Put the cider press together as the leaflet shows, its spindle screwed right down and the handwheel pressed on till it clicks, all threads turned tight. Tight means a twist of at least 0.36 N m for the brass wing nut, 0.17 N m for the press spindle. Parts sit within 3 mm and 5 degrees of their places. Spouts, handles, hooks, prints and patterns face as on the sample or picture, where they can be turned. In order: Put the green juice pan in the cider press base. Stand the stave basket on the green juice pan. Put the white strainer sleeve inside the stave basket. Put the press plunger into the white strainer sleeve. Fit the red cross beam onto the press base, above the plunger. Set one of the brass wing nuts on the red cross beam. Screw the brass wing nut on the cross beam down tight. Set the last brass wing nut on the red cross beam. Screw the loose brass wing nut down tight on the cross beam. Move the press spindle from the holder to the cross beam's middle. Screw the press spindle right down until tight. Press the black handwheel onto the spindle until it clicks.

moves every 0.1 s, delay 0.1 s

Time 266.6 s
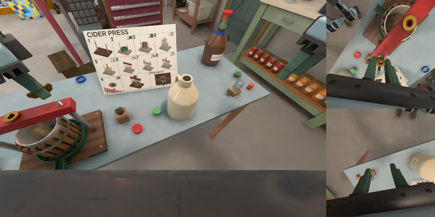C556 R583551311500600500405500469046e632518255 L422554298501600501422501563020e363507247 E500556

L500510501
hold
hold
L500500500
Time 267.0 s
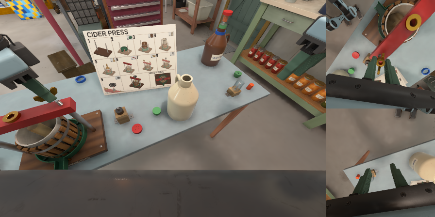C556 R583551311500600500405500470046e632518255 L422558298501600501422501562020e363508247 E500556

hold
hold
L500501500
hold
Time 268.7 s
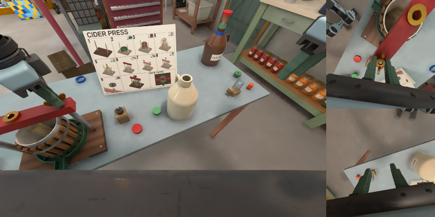C556 R583551311500600500405500470046e632518255 L423564299502600500435501576020e363510249 E500556

L500501500500547500500
L500501500501546500500
L500501500501543500500
L499501500500527500500
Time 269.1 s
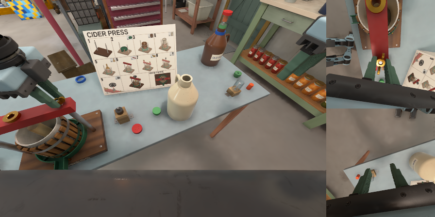C556 R583551311500600500405500469046e632518255 L423564299501600500497500600020e362512249 E500556

L500501500500510500500
hold
hold
L500501500500500500526
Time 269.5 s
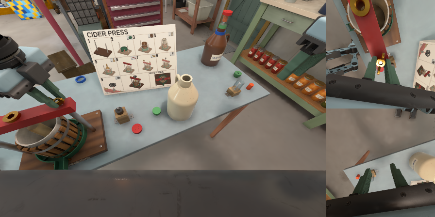C556 R583551311500600500405500470046e632518255 L423564299501600500514500599020e362512249 E500556

hold
hold
hold
hold
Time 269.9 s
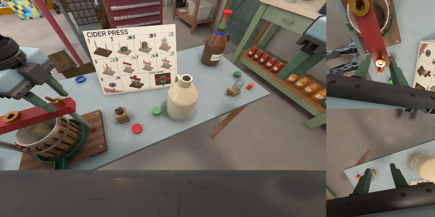C556 R583551311500600500405500470046e632518255 L423564298501600500514500599046e362512250 E500556

hold
L499497498
L499492495
L504491492501499500500
L515495490501497500500
L518499487500495500500
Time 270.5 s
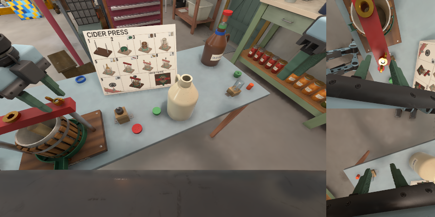C556 R583551311500600500405500470046e632518255 L423562297501600500513499599046e362512248 E500556

L512500483499494500500e500499500
L501500481500494499500e494508492
L490501482500494499500e490511484
L482501487499494500500e488514482
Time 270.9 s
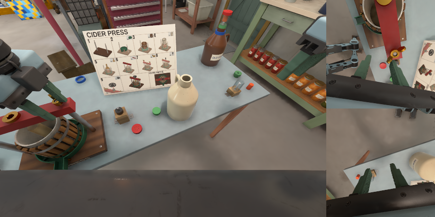C556 R583551311500600500405500469046e632518255 L428561290502600501505499600046e362511248 E500556

L477501495499494500500e489515482
L477501504500495500500
L482500512500495500500
L491500518500494500500
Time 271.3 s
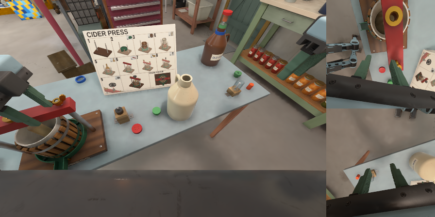C556 R583551311500600500405500470046e632518255 L419561287502600500497500600046e357517240 E500556

L502500521500494501500
L512500519500494501500
L520500514500494500500
L525500506500494500500
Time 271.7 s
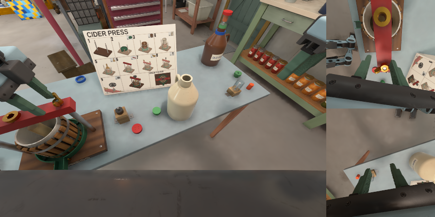C556 R583551311500600500405500470046e632518255 L419561295501600500488500599045e360513245 E500556

L526500498500495500500
L521500490501495500500
L512500483501494499500e500500499
L501500480500494499500e493506491
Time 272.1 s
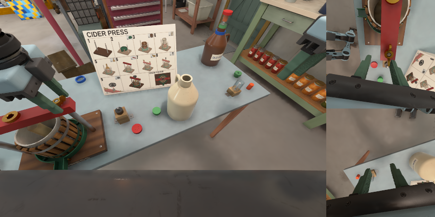C556 R583551311500600500405500469046e632518255 L429562295501600500479500598046e364507251 E500556

L491500480500495500500e489510485
L483501485500495500500
L478501493499494500500
L478501501499494500500
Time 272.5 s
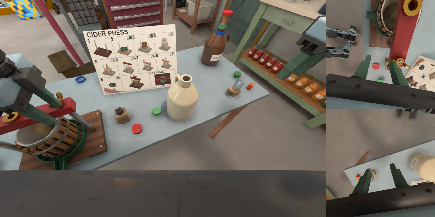C556 R583551311500600500405500470046e632518255 L427562287502600501471500596046e360512245 E500556

L482500510500494500500
L490500517500494500500
L500500522500494500500
L510500521500494500500
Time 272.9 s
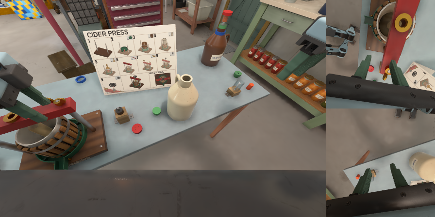C556 R583551311500600500405500470046e632518255 L419562291502600500462501593045e358515242 E500556

L519500517500494500500
L524500510500495500500
L525499501501495500500
L520499492501494500500
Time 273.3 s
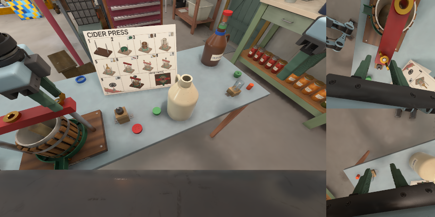C556 R583551311500600500405500470046e632518255 L426562298502600500455501589046e364509250 E500556

L513500485500494500500
L503501480500495500500e495504493
L493501479500495499500e489512486
L485500483500494499500
